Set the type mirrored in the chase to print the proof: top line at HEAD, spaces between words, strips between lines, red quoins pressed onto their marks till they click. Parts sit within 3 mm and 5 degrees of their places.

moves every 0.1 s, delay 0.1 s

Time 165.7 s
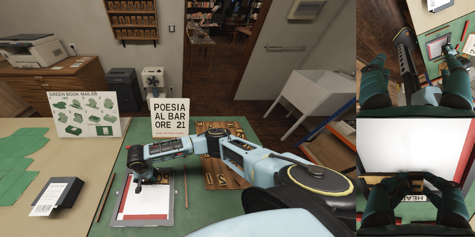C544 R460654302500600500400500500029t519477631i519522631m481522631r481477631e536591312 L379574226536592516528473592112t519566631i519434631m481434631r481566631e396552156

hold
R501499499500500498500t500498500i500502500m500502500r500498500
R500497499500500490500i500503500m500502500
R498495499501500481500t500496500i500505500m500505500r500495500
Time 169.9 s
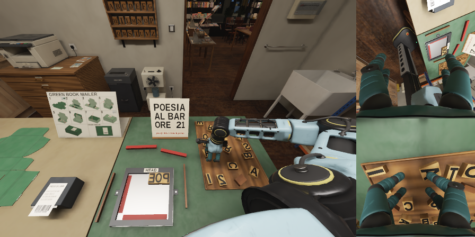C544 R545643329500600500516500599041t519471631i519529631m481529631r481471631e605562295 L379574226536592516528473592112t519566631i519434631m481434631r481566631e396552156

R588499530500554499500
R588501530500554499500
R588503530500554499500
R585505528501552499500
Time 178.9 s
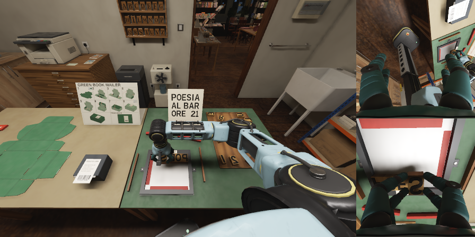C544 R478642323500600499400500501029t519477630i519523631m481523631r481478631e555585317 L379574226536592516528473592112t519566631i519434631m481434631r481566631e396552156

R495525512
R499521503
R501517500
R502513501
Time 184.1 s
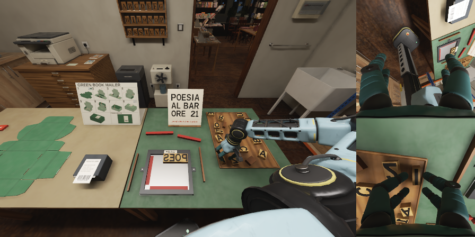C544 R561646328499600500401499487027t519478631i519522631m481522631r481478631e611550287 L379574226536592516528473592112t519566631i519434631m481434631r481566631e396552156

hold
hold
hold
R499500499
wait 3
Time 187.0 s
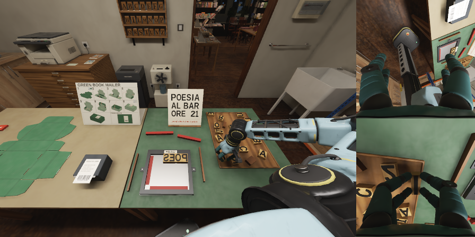C544 R559645327500600500401500487015t519485631i519516631m481516630r481485631e611550287 L379574226536592516528473592112t519566631i519434631m481434631r481566631e396552157

R428494500500503500500
R418496500500504500500e463549543
R416498501500504500500
R415499501500504500500
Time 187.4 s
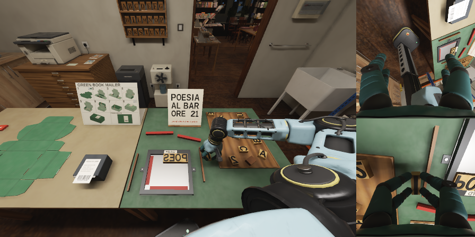C544 R536643327500600500400500491015t519485631i519516631m481516630r481485631e604562296 L379574226535592516528473592112t519566631i519434631m481434631r481566631e396552156

R415499500501503500500
R415499499501503500500
R416500499501503501500
R416501499501504501500
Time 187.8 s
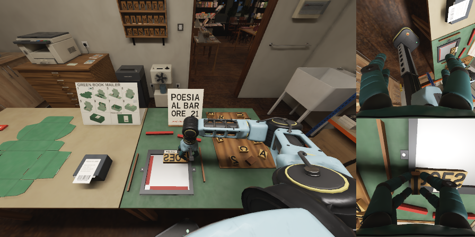C544 R507643328501600500400501495015t519485631i519516631m481516630r481485631e584577310 L379574226535592516528473592112t519566631i519434631m481434631r481566631e396552156

R418504499501504501500
R421506499501504501500e423513509
R432507500
R450507499501502501500
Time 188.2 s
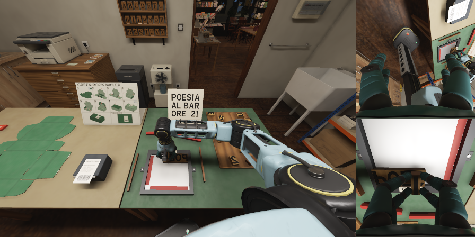C544 R480645328501600500400501499015t519485631i519516631m481516630r481485631e559585316 L379574226535592516528473592112t519566631i519434631m481434631r481566631e396552156

R470505500
R486503500
hold
hold
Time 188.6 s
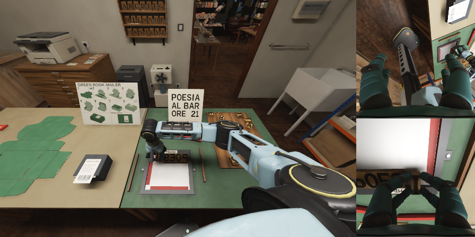C544 R470646328501600500400501501015t519485631i519516631m481516630r481485631e545586316 L379574226536592516528473592112t519566631i519434631m481434631r481566631e397552156

R502500500500500501500
hold
R502501499
R501507499
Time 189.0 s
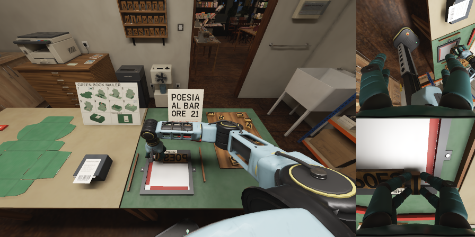C544 R469646328500600500400500501015t519485631i519516631m481516630r481485631e545586316 L379574226536592516528473592112t519566631i519434631m481434631r481566631e396552156

R502513499
R502517499
R502517499
R501513501
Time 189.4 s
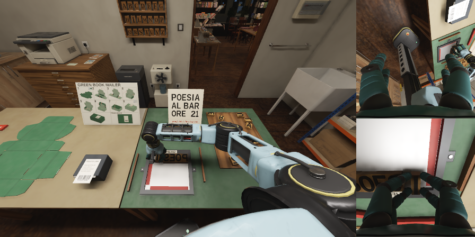C544 R470651328500600500400500501015t519485631i519516631m481516630r481485631e545587315 L379574226536592516528473592112t519566631i519434631m481434631r481566631e396552156

R501509503t500507497i500489496m500490496r500510496
R501505504t500502499i500496499m500497499r500503499
Rt500499500i500501500m500501500r500499500
Rt500498500i500503500m500503500r500498500
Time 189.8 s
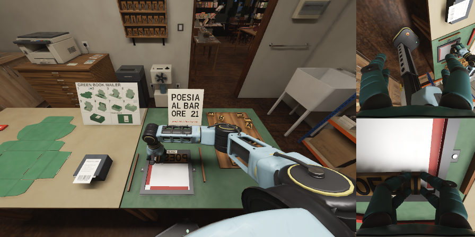C544 R469654328500600500400500501016t519484631i519516631m481516630r481484631e544589315 L379574226536592516528473592112t519566631i519434631m481434631r481566631e396552156

Rm500502500r500498500
Rt500499500
R501499499500500498500t500498500i500502500m500502500r500498500
R499498499500500488500t500497500m500501500r500498500
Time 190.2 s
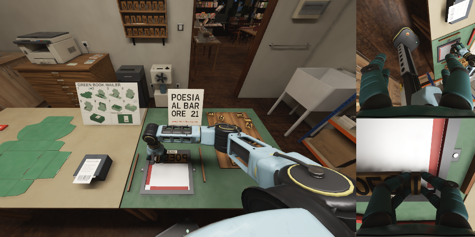C544 R470654329500600500400500501020t519483631i519519631m481519631r481482631e544589314 L379574226536592516528473592112t519566631i519434631m481434631r481566631e396552156

R497496499500500476500t500494500i500505500m500504500r500495500
R496494500500500468500m500504500r500495500
R498493499500500468500
R504494499500500477500
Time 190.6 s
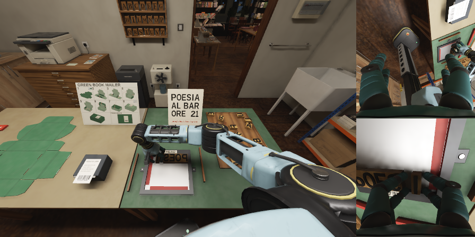C544 R469653329525597499403525501030t519477631i519523631m481522631r481477631e532586313 L379574226536592516528473592112t519566631i519434631m481434631r481566631e396552156

R511495498
R517497499
R519499499
R515500500
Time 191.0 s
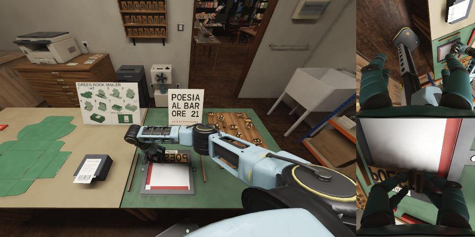C544 R473652329539592499408539501032t519476631i519524631m481524631r481476631e523584311 L380574226536592516528473592112t519566631i519434631m481434631r481566631e397552156

R510500500
hold
hold
hold
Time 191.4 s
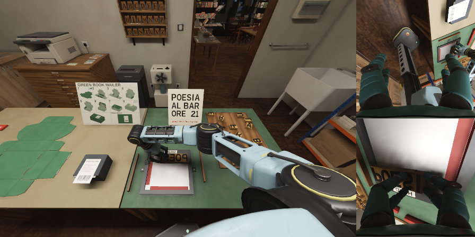C544 R475652329540592499408540501032t519476631i519524631m481524631r481476631e527585312 L379574226536592516528473592112t519566631i519434631m481434631r481566631e397552156

hold
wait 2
R502499500
R503499500
hold
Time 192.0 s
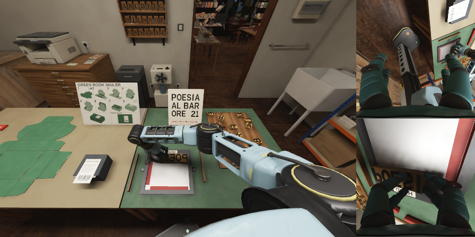C544 R476652329540592499408540501032t519476631i519524631m481524631r481476631e527585312 L379574226536592516528473592112t519566631i519434631m481434631r481566631e397552156

hold
Rm500500501
Ri500499500
hold
R501500499m500499500
R499500499
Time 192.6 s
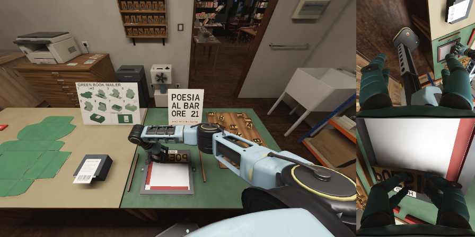C544 R476652329540592499408540501032t519476631i519525631m481525632r481476631e528585312 L379574226536592516528473592112t519566631i519434631m481434631r481566631e397552156

R497498499500500501500i500498500m500498500
R497489500500500507500i500499500
R499480500501500513500t500494500i500506500m500505500r500494500
R510478503500499516500t500493500i500507500m500507500r500493500e541494516
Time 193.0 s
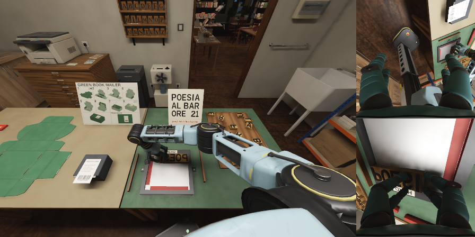C544 R475650329536593499407536501031t519476631i519524631m481524632r481476631e528585313 L379574226536592516528473592112t519566631i519434631m481434631r481566631e397552156

R523482507500498516500t500494500
R547487516499495517500
R567489523498493520500i500502500
R583492529498491519500
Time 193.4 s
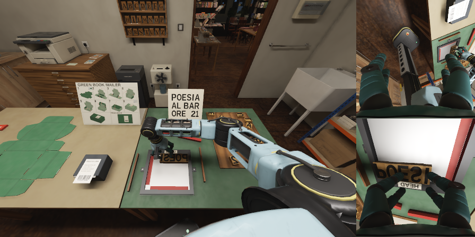C544 R483644332517598501402517498044t519469631i519530631m481530632r481470631e544583317 L379574226536592516528473592112t519566631i519434631m481434631r481566631e397552156

R589495531499491516500
R590498531499491510500
R588500531499491504500
R587500531500491501500
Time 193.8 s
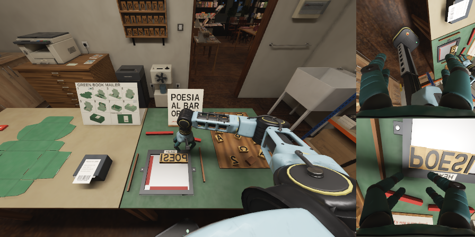C544 R510643342500600500401500487045t519469631i519531631m481531632r481469631e577578313 L379574226536592516528473592112t519566631i519434631m481434631r481566631e396552156

R586500531500490499500
R586501531500491499500
R586503531500491499500
R584506530500491500500
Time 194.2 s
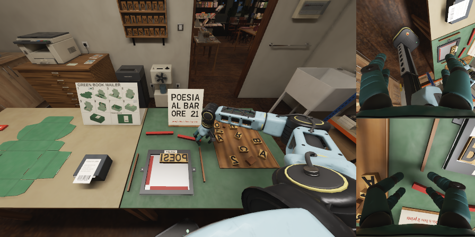C544 R539643352500600500403499476045t519469631i519531631m481531632r481469631e594570306 L379574226536592516528473592112t519566631i519434631m481434631r481566631e396552156

R578507528501491500500
R562507522501493499500
R543505515501495499500
R524503508
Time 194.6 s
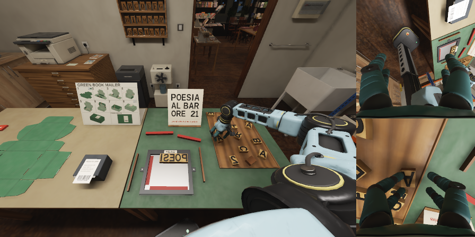C544 R562646361499600500406499467045t519469631i519531631m481531632r481469631e600565300 L379574226536592516528473592112t519566631i519434631m481434631r481566631e396552156

hold
hold
hold
hold
hold
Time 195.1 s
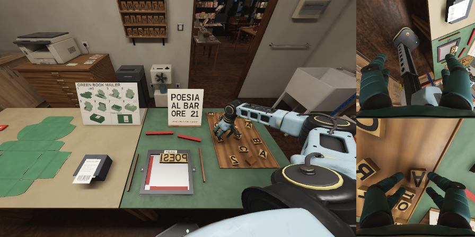C544 R567646363500600500406500466045t519469631i519531631m481531632r481469631e601565300 L379574226536592516528473592112t519566631i519434631m481434631r481566631e396552156

hold
R499500499
hold
R499500498
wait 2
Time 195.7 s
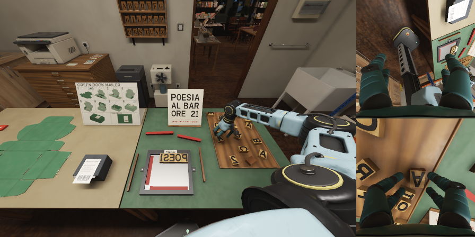C544 R566647363500600500406500466045t519469631i519531631m481531632r481469631e601565300 L379574226536592516528473592112t519566631i519434631m481434631r481566631e396552156

hold
R498506500500504500500
R496512500500507500500
R496516500500507500500
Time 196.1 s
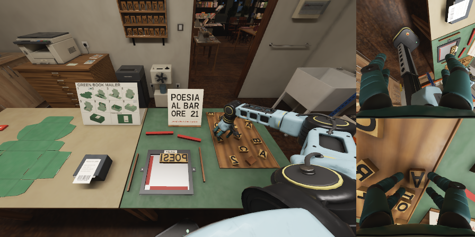C544 R566648363500600500405500468045t519469631i519531631m481531632r481469631e601565300 L379574226536592516528473592112t519566631i519434631m481434631r481566631e396552156

R498516499t500505500i500495500m500494500r500505500e495504504
R500513499
R501509499t500505500i500495500r500505500
Rt500505500i500495500m500494499r500505500
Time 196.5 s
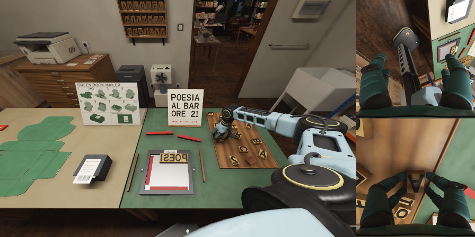C544 R565653363500600500404500472038t519473631i519527631m481526632r481473631e599567301 L379574226536592516528473592112t519566631i519434631m481434631r481566631e396552156

Rt500505500i500495500m500499499r500501500
Rt500502499i500496499m500495498r500503499
Rt500505498i500491497m500490497r500509497
Rt500508498i500485496m500484496r500515496
Rt500509498i500485496m500484496r500515496
R500497499t500509498
R501492499
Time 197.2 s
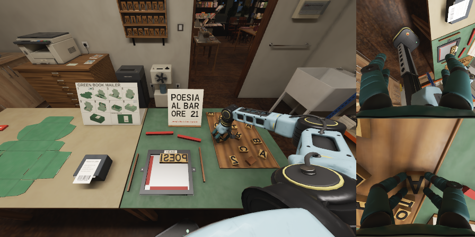C544 R565654363500600500404500472033t519475631i519525631m481524631r481475631e599568302 L379574226536592516528473592112t519566631i519434631m481434631r481566631e396552156

R501484499
R501476499
R496475497
R487480495500501500500
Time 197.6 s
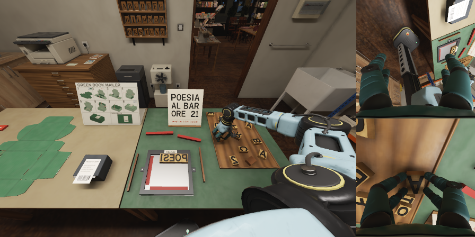C544 R565650363500600500404500472033t519475631i519525631m481524631r481475631e600566301 L379574226536592516528473592112t519566631i519434631m481434631r481566631e396552156

R470487489499503500500
R447491482499504500500
R430494475500506500500
R420496472500506500500
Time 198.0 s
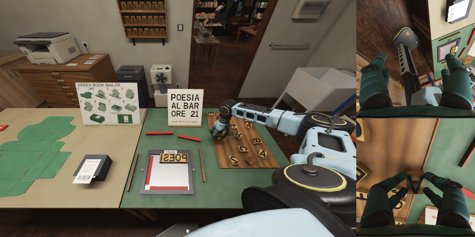C544 R557644360500600500403500475033t519475631i519524631m481524631r481475631e599565301 L379574226536592516528473592112t519566631i519434631m481434631r481566631e396552156

R418498471500507501500e471519521
R418498471500506501500e464521523
R419499471500506501500e459521523
R418499470500506501500e452523522
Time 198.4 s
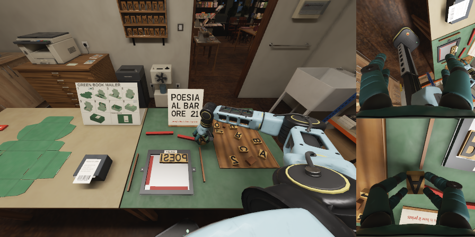C544 R530643351500600500402500482033t519475631i519524631m481524631r481475631e591571308 L379574226536592516528473592112t519566631i519434631m481434631r481566631e396552156

R418499470500507501500e446522521
R418499471500507500500
R419500471500507500500
R419501471500506501500
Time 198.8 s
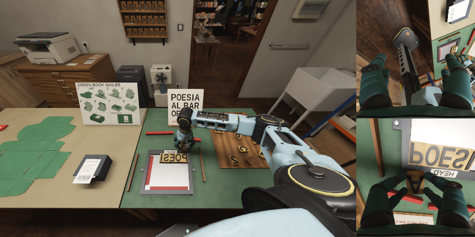C544 R503643342500600500401500490033t519475631i519524631m481524631r481475631e574579315 L379574226535592516528473592112t519566631i519434631m481434631r481566631e396552156

R420503471500506501500
R423504472500506501500
R435505476501505501500
R452505482501504501500
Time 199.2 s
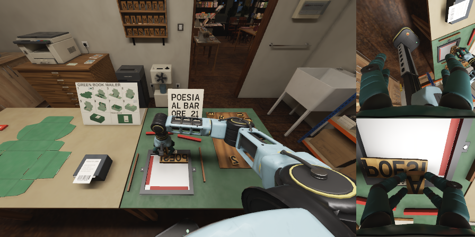C544 R476644333501600499400501497033t519475631i519524631m481524631r481475631e551584317 L379574226536592516528473592112t519566631i519434631m481434631r481566631e396552156

R471504488
hold
R497501498
hold
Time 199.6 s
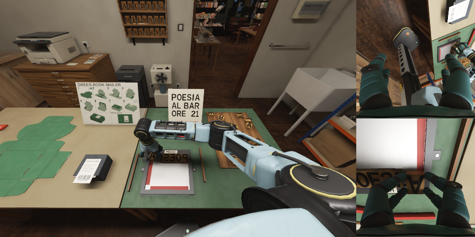C544 R463646328501600500400501501033t519475631i519524631m481524631r481475631e539586315 L379574226536592516528473592112t519566631i519434631m481434631r481566631e397552156

hold
hold
hold
hold
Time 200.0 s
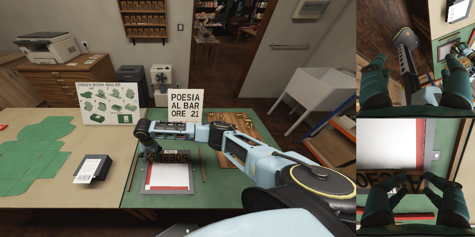C544 R463646328500600500400500501033t519475631i519524631m481524631r481475631e538586315 L379574226536592516528473592112t519566631i519434631m481434631r481566631e396552156

R502499500
hold
R502499500
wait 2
R502507499
R502513499
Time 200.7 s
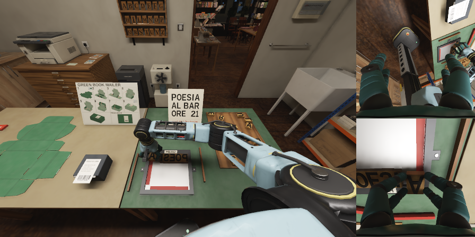C544 R463646328500600500400500501033t519475631i519524631m481524631r481475631e539586315 L379574226536592516528473592112t519566631i519434631m481434631r481566631e396552156

R501517499
R501515499
R501512501
R502508503t500507498i500489497m500489497r500511497
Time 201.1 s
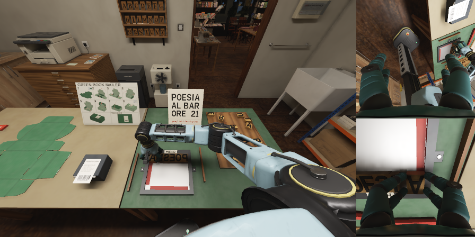C544 R463651328500600500400500501033t519475631i519524631m481524631r481475631e538588314 L379574226536592516528473592112t519566631i519434631m481434631r481566631e396552156

R501505503t500502499i500496499m500496499r500504499
Rt500499500i500501500m500501500r500499500
Rt500498500i500502500m500502500r500498500
R501499500500500499500t500499500m500501500r500499500
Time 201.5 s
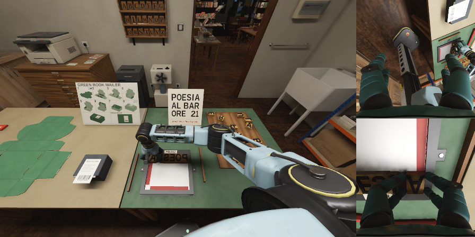C544 R463653329500600500400500501036t519474631i519526631m481525631r481473631e538588314 L379574226536592516528473592112t519566631i519434631m481434631r481566631e396552156

R500497500500500493500t500498500i500502500m500502500r500498500
R499495500500500486500t500495500i500505500m500506500r500495500
R498494500500500481500r500496500
R500493499501500480500i500504500
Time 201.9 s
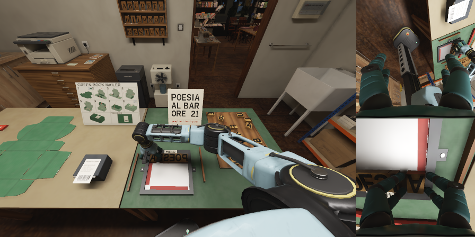C544 R463652329509600500400509501042t519470631i519529631m481529631r481470631e534587313 L379574226536592516528473592112t519566631i519434631m481434631r481566631e396552156

R506495499501500485500
R512497499
R515499500500500495500
R516500500500500496500e504497503
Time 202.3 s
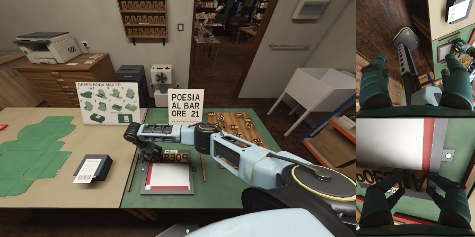C544 R465651329525597500403525501047t519468631i519532631m481532631r481469631e525585312 L380574226536592516528473592112t519566631i519434631m481434631r481566631e397552156

R512501499500500496500
R508500499500500496500
R505500499
hold
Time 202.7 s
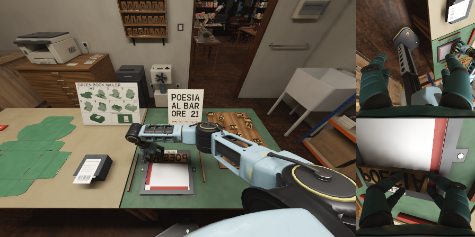C544 R468651329529596500404529501047t519468631i519532631m481532631r481469631e526584312 L379575226536592516528473592112t519566631i519434631m481434631r481566631e397552156

hold
hold
hold
hold
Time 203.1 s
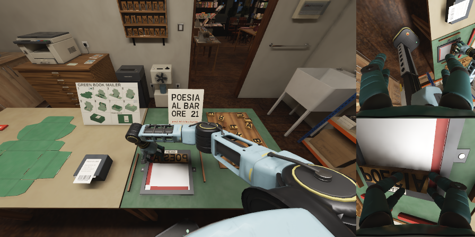C544 R469651329530595500405530501048t519468631i519533631m481533631r481469631e526584312 L379575226536592516528473592112t519566631i519434631m481434631r481566631e397552156

R499500499
R497498499500500501500
R496490500500500505500
R499481500500500510500t500505500i500494500m500494500r500505500
R509479498500500512500t500511500i500488500m500488500r500511500
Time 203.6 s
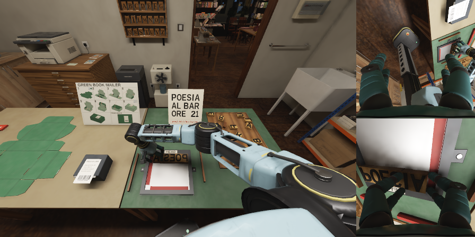C544 R468651329529596500404529501048t519468631i519532631m481532631r481469631e526584312 L379575226536592516528473592112t519566631i519434631m481434631r481566631e397552156

R523482495500500512500t500511500i500488500m500488500r500511500
R547487489500500513500t500505500i500494500m500494500r500505500
R568489484500501515500t500503500i500494499m500494499r500506499
R584493480499501514500t500504500i500496500m500496500r500504500
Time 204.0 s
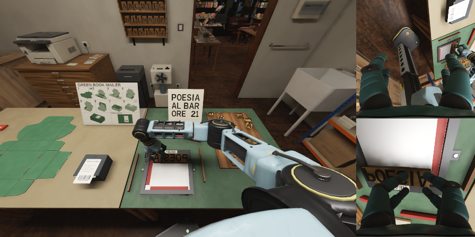C544 R473644328515599501401515501026t519479631i519522631m481522631r481479631e541584316 L379575226536592516528473592112t519566631i519434631m481434631r481566631e397552156

R589496478499500512500i500496500m500496500
R590499478t500502500i500496499m500496499r500503500
R588500478t500505498i500490497m500490497r500509497
R584500479t500501500i500497500m500497500r500502500
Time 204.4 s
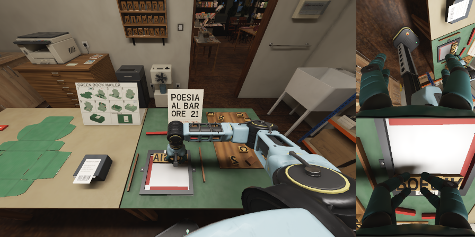C544 R499643321500600501400500501019t519483631i519517631m481517631r481482630e575582312 L379574226536592516528473592112t519566631i519434631m481434631r481566631e396552156

R578500480t500504499i500494498m500494498r500506498
R563500484499501499500t500498502i500505502m500505502r500496502
R545500489t500498501
R526500493
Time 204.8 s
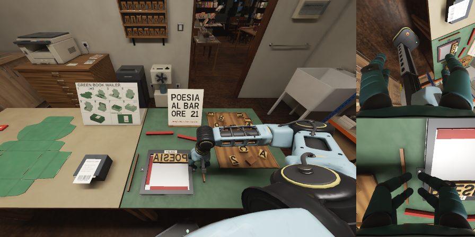C544 R525643315499600501400499501010t519485630i519512629m481512629r481487629e599570301 L379575226536592516528473592112t519566631i519434631m481434631r481566631e396552156

hold
Ri500501500m500501500
hold
hold
